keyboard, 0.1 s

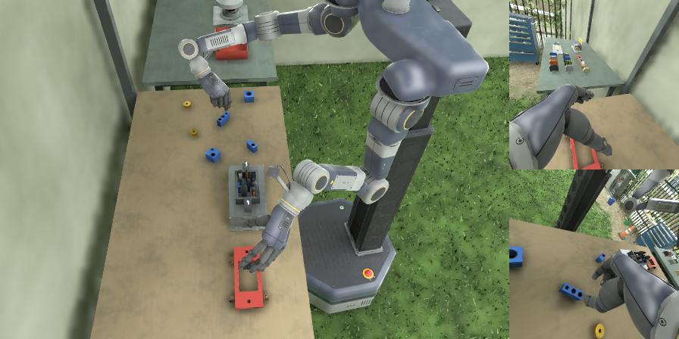R -134 1054 1175, 0 100 -1, 80 -1 -59, 21, tips 15 22 125, 15 72 125, 6 43 74, -10 40 66, -22 39 59. L -32 932 523, -75 66 -2, -1 3 100, 96, tips 15 12 123, 21 -106 124, 4 -106 125, -13 -107 122, -28 -104 102. Base. Camera 1154, -1 77 63, 100 1 0

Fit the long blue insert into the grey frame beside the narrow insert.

R> f7 w2
